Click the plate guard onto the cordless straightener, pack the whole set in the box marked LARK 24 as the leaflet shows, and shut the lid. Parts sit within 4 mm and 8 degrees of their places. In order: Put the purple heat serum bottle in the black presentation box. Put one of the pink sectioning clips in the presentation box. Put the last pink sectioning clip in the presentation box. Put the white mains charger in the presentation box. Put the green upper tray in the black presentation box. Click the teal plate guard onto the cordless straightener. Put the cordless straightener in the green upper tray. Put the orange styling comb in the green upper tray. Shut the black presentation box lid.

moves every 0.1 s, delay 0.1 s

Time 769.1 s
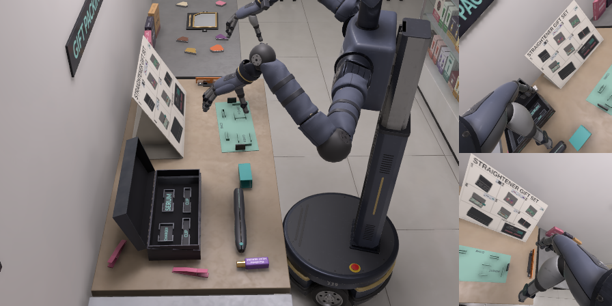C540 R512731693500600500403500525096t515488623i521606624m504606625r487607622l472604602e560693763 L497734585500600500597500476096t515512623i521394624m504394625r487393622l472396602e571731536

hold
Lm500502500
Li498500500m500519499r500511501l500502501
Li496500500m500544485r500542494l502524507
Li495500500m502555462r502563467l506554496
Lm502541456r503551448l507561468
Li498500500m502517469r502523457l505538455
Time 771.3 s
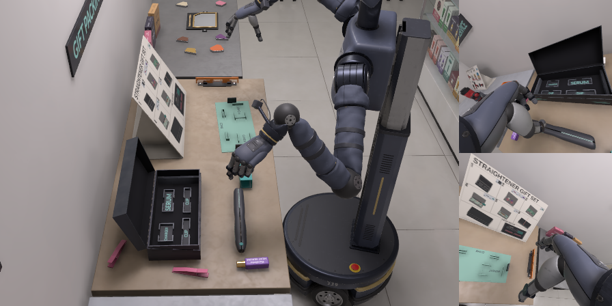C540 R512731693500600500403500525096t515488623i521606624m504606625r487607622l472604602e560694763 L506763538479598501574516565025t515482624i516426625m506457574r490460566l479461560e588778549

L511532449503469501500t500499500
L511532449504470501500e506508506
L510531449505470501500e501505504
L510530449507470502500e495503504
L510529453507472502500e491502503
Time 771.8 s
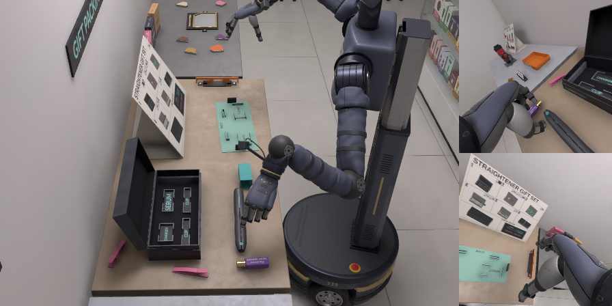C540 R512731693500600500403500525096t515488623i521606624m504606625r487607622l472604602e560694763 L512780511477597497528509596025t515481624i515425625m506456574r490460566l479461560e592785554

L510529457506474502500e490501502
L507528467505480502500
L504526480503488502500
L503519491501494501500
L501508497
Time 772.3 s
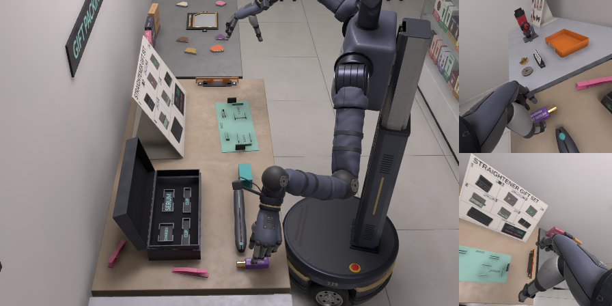C540 R512731692500600500403500525096t515488623i521606624m504606625r487607622l472604602e560693763 L516795493474597499493499600025t515481624i515425625m506456574r490460566l479461560e588786556

L500501499499499500500
hold
hold
L501504500
L501508500
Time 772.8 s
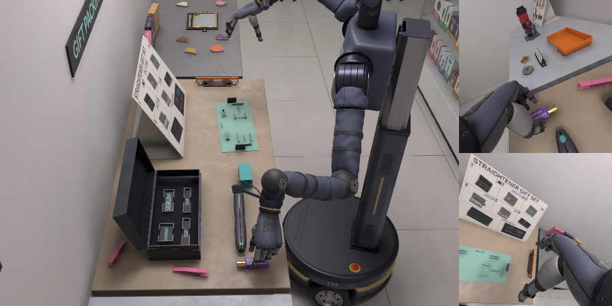C540 R512731693500600500403500525096t515488623i521606624m504606625r487607622l472604602e560693763 L516796493474597498491500600025t515481624i515425625m506456574r490460566l479461560e588787557

L501510500
L501511500
L501510500500499500500
L501508500
hold
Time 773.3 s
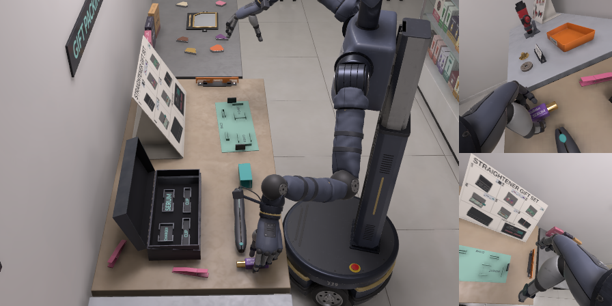C540 R512731693500600500403500525096t515488623i521606624m504606625r487607622l472604602e560693763 L517802493474597498491500600025t515481624i515425625m506456574r490460566l479461560e589789558

hold
Lt500496500i500504500
Lt500488500i500512500
L500500500i500512500
Lt500490500i500508500
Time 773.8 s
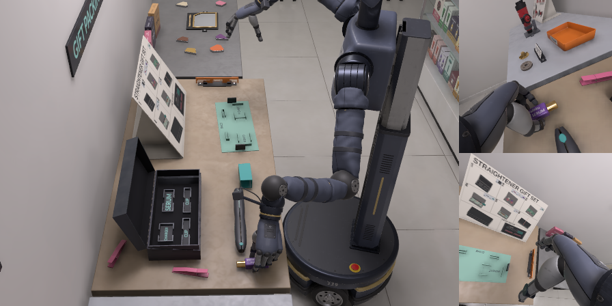C540 R512731693500600500403500525096t515488623i521606624m504606625r487607622l472604602e560693763 L517803493474597498490500600015t515474624i515432626m506456574r490460566l479461560e589789559

Lt500497499i500504499m500500499r500500499l500500499
Lt501492497i501509497m500500497r500500497l500500498
Lt501487496i502514495l501500497
Lm500500497r500500497
Lt501485496i502514496m500500497r500500497l501499497
Lm500500497r500500497
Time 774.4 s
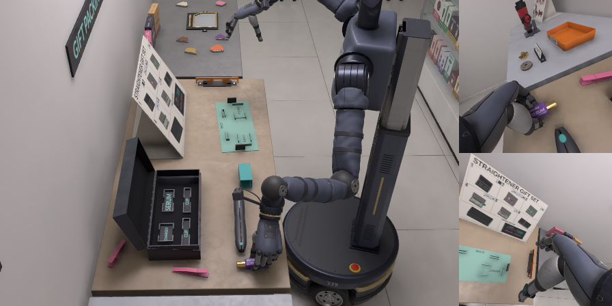C540 R512731693500600500403500525096t515488623i521606624m504606625r487607622l472604602e560693763 L517803493474597498490500600012t515473624i515436625m506456571r490460563l479461557e589789559

Lm500500497r500500497l500500498
Lm500500497r500500497l500500498
hold
L500498501m500500497r500499497l500499498
L500490501
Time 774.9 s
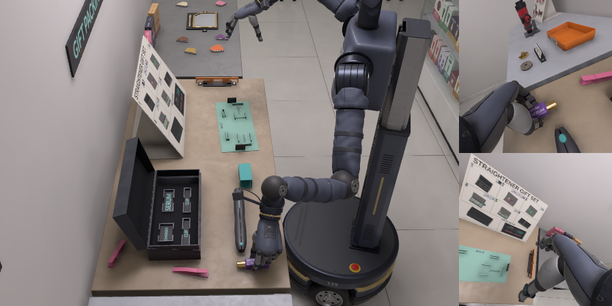C540 R512731693500600500403500525096t515488623i521606624m504606625r487607622l472604602e560693763 L517803493474597498490500600012t515472624i515436625m506456567r490460559l479460553e589789559

L497481503499502500500m500500497l500499498
L488474511499509500500e497491491
L479472520498516500500m500499498r499499499l500499499e496490490
L470473529497522500500e494491492
L463476535497526500500e491491493
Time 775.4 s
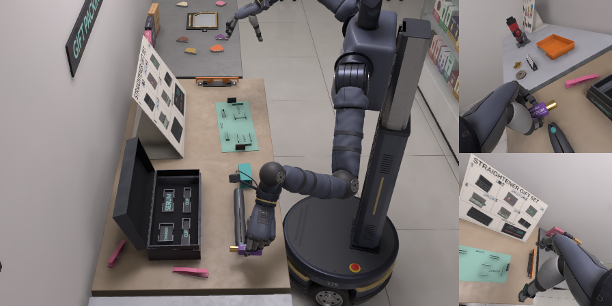C540 R512731693500600500403500525096t515488623i521606624m504606625r487607622l472604602e560694763 L512793497474597499503502600012t515472624i515436625m506456563r490459557l478459551e588786556

L460480537497528501500r500498499e490491494
L460485536497529502500e490492495
L460489535496529503500e490492496
L460493534496528503500
L460496534497528504500
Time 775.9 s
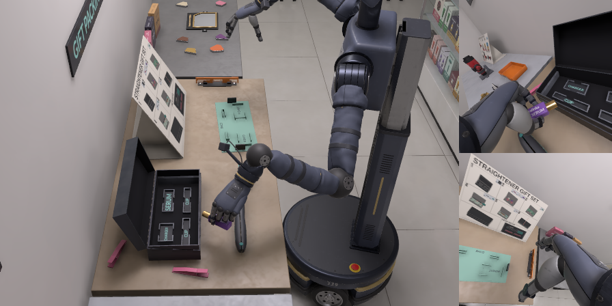C540 R512731693500600500403500525096t515488623i521606624m504606625r487607622l472604602e560693763 L488783519474596506556510582012t515472624i515436625m506455562r490457556l478458551e583781552

L459499534497529504500
L459502535498529504500
L460505537499529504500
L460510539499529503500
L461514540500528502500
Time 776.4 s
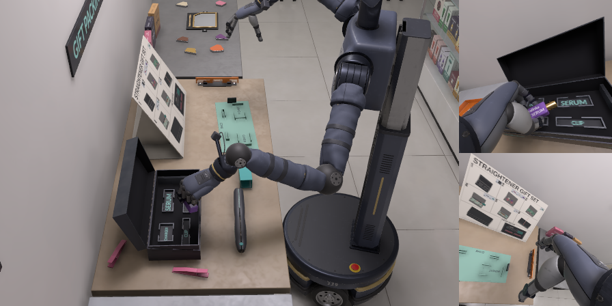C540 R512731693500600500403500525096t515488623i521606624m504606625r487607622l472604602e560693763 L466784539475595516590517541012t515472624i515436625m506455562r490457556l478458551e574776551

L464517537501525502500
L470519531501521502500
L481521521500514502500
L491521511500507501500
L497514504
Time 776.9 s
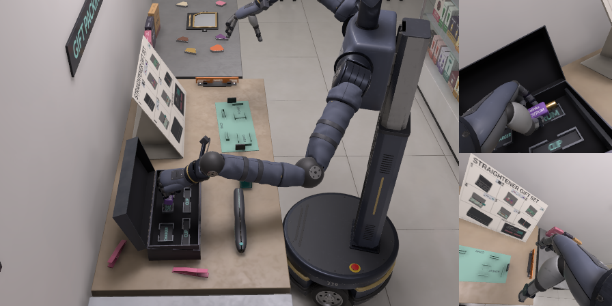C540 R512731693500600500403500525096t515488623i521606624m504606625r487607622l472604602e560693763 L451794555481595524598518505012t515472624i515436625m506455562r490457556l478458551e560774556

L499505501
L500501500
hold
hold
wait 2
L500500501498500500500
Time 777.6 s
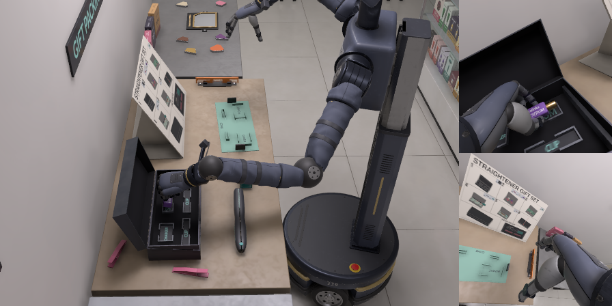C540 R512731693500600500403500525096t515488623i521606624m504606625r487607622l472604602e560693763 L451796555481595525598519504012t515472624i515436625m506455562r490457556l478458551e559775557

L500501501496500500500
L501502501495500500500
L501503501496500500500
L500504501497499500500
L500506501
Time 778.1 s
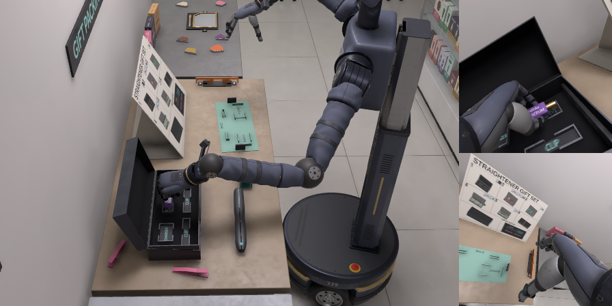C540 R512731693500600500403500525096t515488623i521606624m504606625r487607622l472604602e560693763 L451798556481596518598519503012t515472624i515436625m506455562r490457556l478458551e560775557

L501506501501500500500
L501505500503500500500
L500505499504500500500
L500504499505500500500
L499503499504500500500
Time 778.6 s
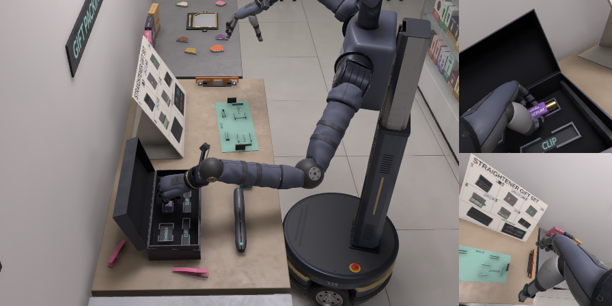C540 R512731693500600500403500525096t515488623i521606624m504606625r487607622l472604602e560693763 L451801556481596522598519504012t515472624i515436625m506455562r490457556l478458551e560776558

L500502499502500500500
hold
L500501500
hold
hold
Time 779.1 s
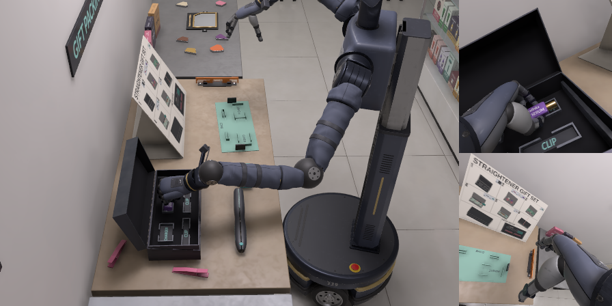C540 R512731693500600500403500525096t515488623i521606624m504606625r487607622l472604602e560693763 L451801556481595525598519505012t515472624i515435625m506455562r490457556l478458551e560777558

L500500500t501492498i501508498
Lt500499500i500501500
Lt500501500i500499500
Lt500503500i500498500
Lt500504500i500497500
L500499500
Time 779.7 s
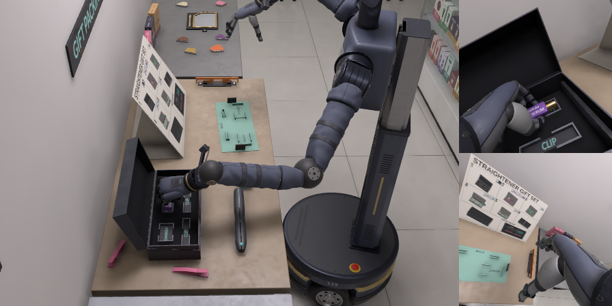C540 R512731693500600500403500525096t515488623i521606624m504606625r487607622l472604602e560693763 L451801555481595525598518505015t515474624i515433626m506455562r490457556l478458551e560777558

Li500497500m500500501r500501501l500500501
Lm500501505r500502504l500501504
Lm500502507l500501503
Lm500502508r500502506l501502505
R501500502 L500498500m500500506r500501504l500500503
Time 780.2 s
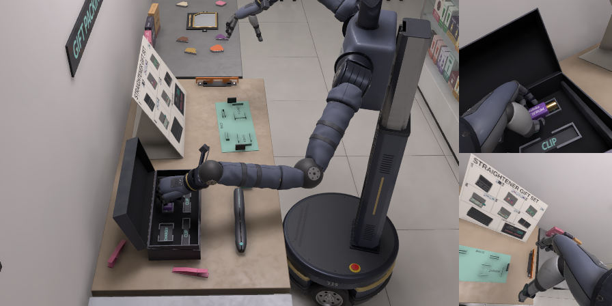C540 R512731693500600500403500525096t515488623i521606624m504606625r487607622l472604602e560693763 L451801555481595525598518505019t515477624i515429626m506457568r490459559l478459554e560777558

R503501513 L500491500m500499504l500500503
R506502527500499500500 L501482502i500502499m500499503r500500504l501501503
R510503543500498500500 L502474510501502500500t501496500i501506499m500500501r500500503l501501502
R512504553500498500500 L503470520501504500500t500498500i500502500m500500501l501501502
R513504559500498500500 L506471535501507500500t500496500i500504500
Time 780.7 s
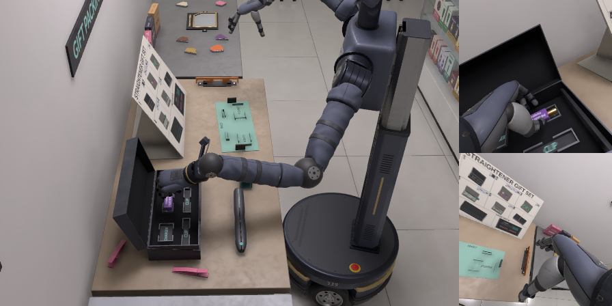C540 R515732706500600500403500523096t515488623i521606624m504606625r487607622l472604602e566696773 L451793558481595526598518503016t515475624i515432625m506457574r490460565l479461559e559775557

R514504561500497500500 L508477547502510500500t500501500i500499500
R514504561500497500500 L508484554503511499500t500501500
R514505560500498500500 L508488557503511499500
R513505557500498499500 L509490558503511499500
R511504551500498499500 L509493558503512499500
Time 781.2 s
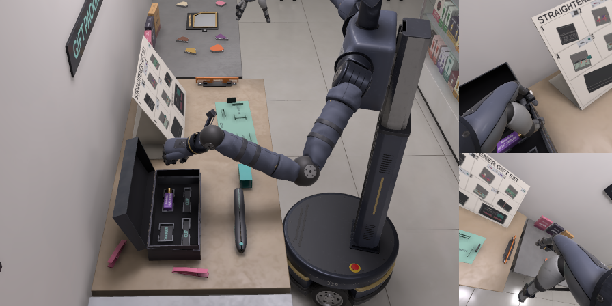C540 R522734739500600500402500518096t515488623i521606624m504606625r487607622l472604602e590708797 L455783585488594532597518486016t515475624i516432625m506456574r490460566l479461560e557775559

R509502540501498500500 L509494558504512499500
R506502528 L509496558504512499500
R503501515 L508498557503511499500
L508500558503511498500
L508500558503512498500
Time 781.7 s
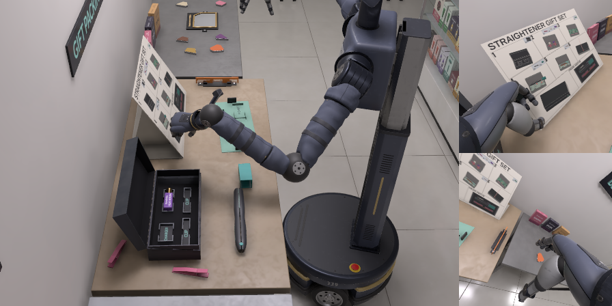C540 R526736755500600500401500516096t515488623i521606624m504606625r487607622l472604602e606715804 L461780618497592539592517466016t515475624i516432625m506456574r490460566l479461560e551779567

L508501558503512498500
L509502559502511499500
L509503559502511499500
L508505558503511498500
L508507558503511498500
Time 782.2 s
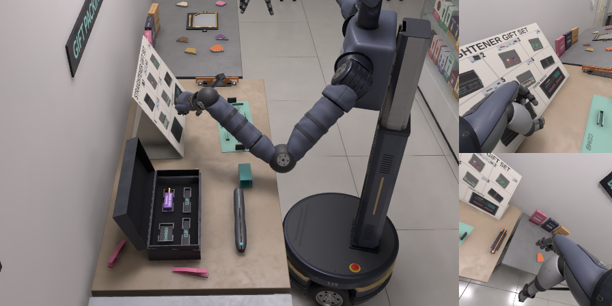C540 R526736755500600500401500516096t515488623i521606624m504606625r487607622l472604602e606715804 L466781650509590542583516447016t515475624i516432625m506456574r490460566l479461560e542782582

L508508558502511498500
L508510557502511498500
L508510553502510498500
L508509547502509499500
L506507537501507499500
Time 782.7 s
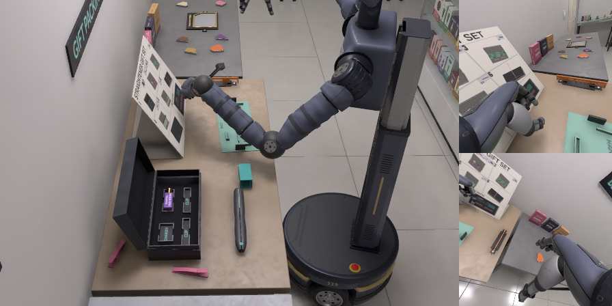C540 R526736755500600500401500516096t515488623i521606624m504606625r487607622l472604602e606715804 L470786678521588542573515433016t515475624i516432625m506456574r490460566l479461560e535783600

L504505527501505499500
L502502514
hold
L500500499
hold
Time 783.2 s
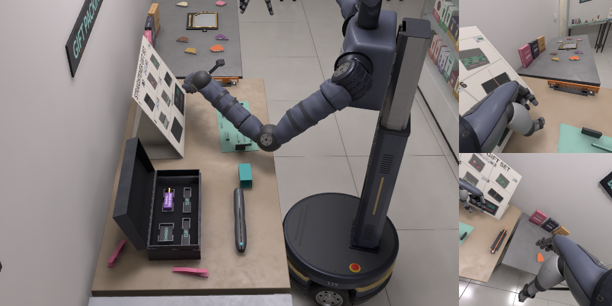C540 R526736755500600500401500516096t515488623i521606624m504606625r487607622l472604602e606715804 L472788691525587541567515428016t515475624i516432625m506456574r490460566l479461560e533782609

hold
hold
R500498500e504495501 L500497500
R500491500e503489500 L500491500e500493502
R501483500e501483500 L500482500e500485502
R501477500e499480500 L501477500e500480501
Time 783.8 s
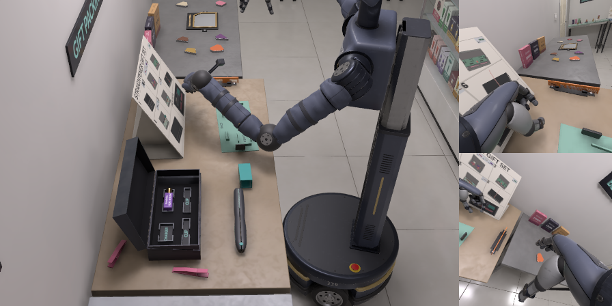C540 R526734755500600500401500516096t515488623i521606624m504606625r487607622l472604602e606713803 L472787690525587542567515428016t515475624i516432625m506456574r490460566l479461560e533781609

R500475500e499478500 L501475500e499478501
R500477499e499479500 L500477500e499479500
R500482499e500481500 L500482500e500481500
R500489500e502484501 L500489499e502484500
hold
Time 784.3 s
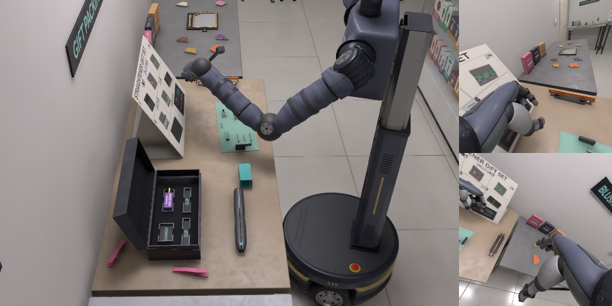C540 R526722755500600500401500516096t515488623i521606624m504606625r487607622l472604602e606701803 L472774690525587542567515428016t515475624i516432625m506456574r490460566l479461560e533770609

L500500500
hold
hold
hold
B500500501
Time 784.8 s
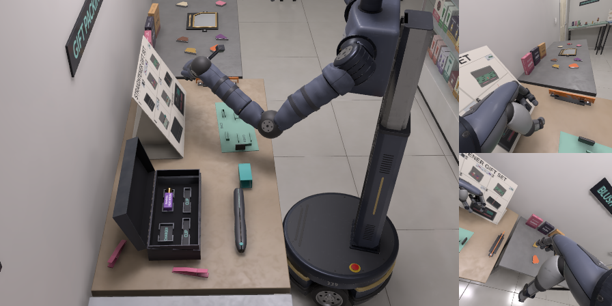C540 R526721755500600500401500516096t515488623i521606624m504606625r487607622l472604602e606699803 L472773690525587542567515428016t515475624i516432625m506456574r490460566l479461560e534768609

B500500505
B500500511
B500500519
B500500525
R499499498 B500500531
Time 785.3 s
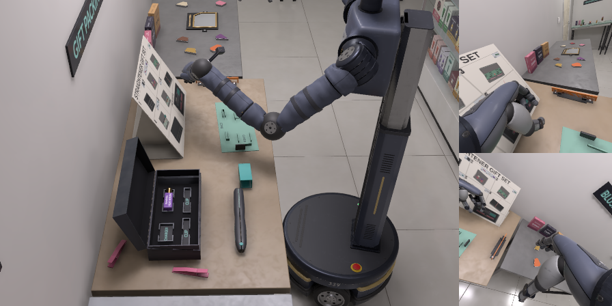C540 R522721751500600500401500512096t515488623i521606624m504606625r487607622l472604602e602699803 L471773684523587542570515430016t515475624i516432625m506456574r490460566l479461560e535768606

B500500536
L500500499 B500500542
B500500547
R500500499 B500500553
B500500558
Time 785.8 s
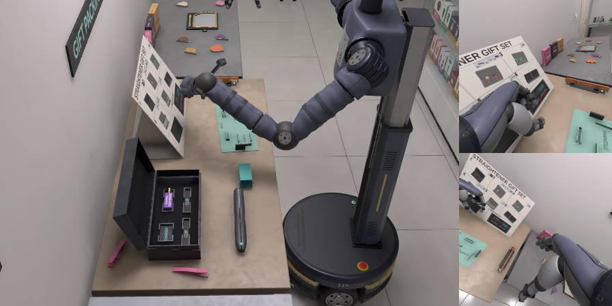C540 R510721734500600500400500497096t515488623i521606624m504606625r487607622l472604602e582699798 L470773660517587546580515442016t515475624i516432625m506456574r490460566l479461560e545768594

B500500562
L501499499 B500500566
L501499499 B500500570
B500500573
R500500499 L500500499 B500500576
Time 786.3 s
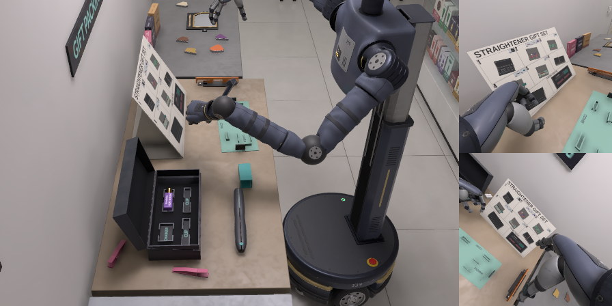C540 R497721703500600500404500472096t515488623i521606624m504606625r487607622l472604602e552699783 L476773621505587548592515464016t515475624i516432625m506456574r490460566l479461560e564768576

B500500579
B500500581
B500500583
R501499500 B500500584
B500500585
